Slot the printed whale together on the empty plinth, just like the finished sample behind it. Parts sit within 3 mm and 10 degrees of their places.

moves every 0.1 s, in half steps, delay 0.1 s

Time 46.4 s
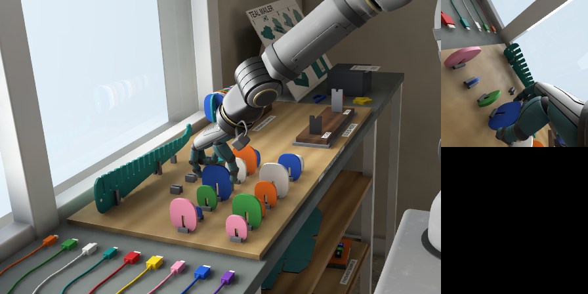C519 R492596490511597523410500544036t512506604i512572605m505537562e574507450

Rt501518499i502482499
Rt501520498i502481498m501500497
Rm501500497
hold
Rm500500497
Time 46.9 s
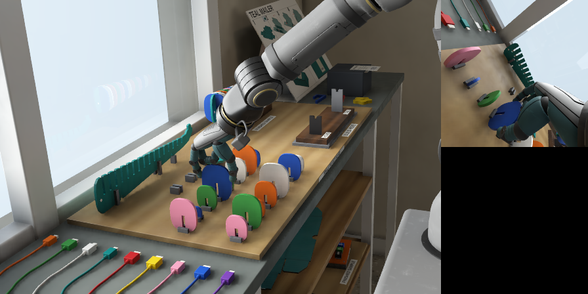C519 R492596490511597523410500544035t512507604i513571605m506537558e574507450

hold
hold
R499482502t502519498m500500498
R494462501
R472438501
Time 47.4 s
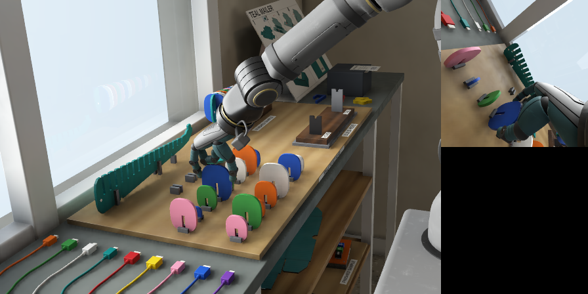C519 R492595490512597523410500544035t512507604i513571605m506537555e574507449

R444426498
R414426495
R396434492
R382448491
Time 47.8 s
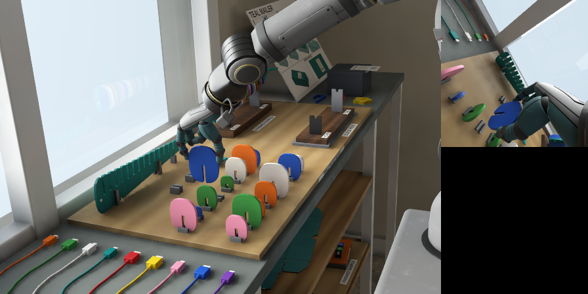C519 R485585490512597523410500544035t513507604i513571605m506537553e573508450

R374460490
R370470489
R369476491
R372482491502500501500
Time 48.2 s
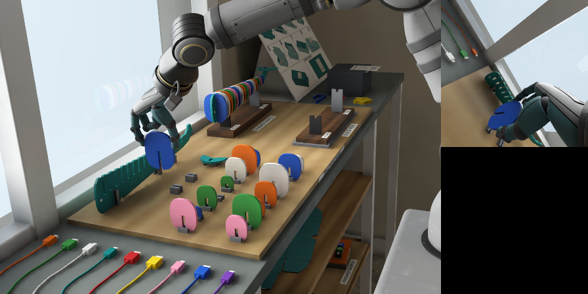C519 R465577488512597523410501544035t513507604i513571605m506537553e560514455

R379488491
R406502494
R437512497
R466512499
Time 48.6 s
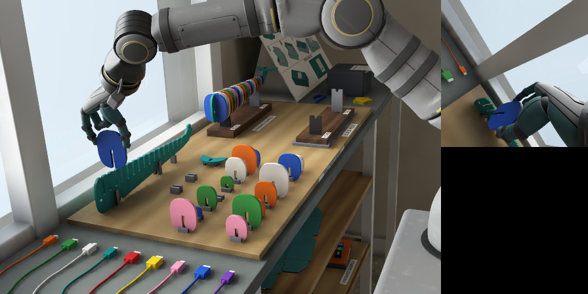C519 R446575486513596523410501544035t513507604i513571605m506537553e542527457

R484508501
R494502501
hold
hold
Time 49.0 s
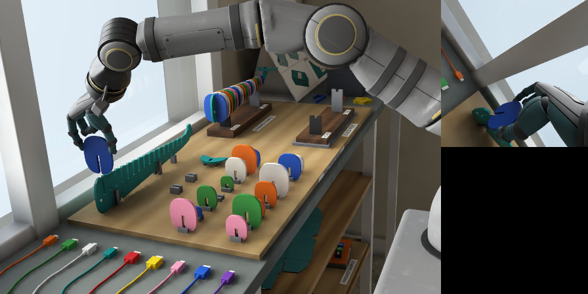C519 R441577485512596524410500544035t513507604i513571605m506537553e538532457

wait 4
R502498501
hold
hold
R502506501497500500500
R502514501
R500522503
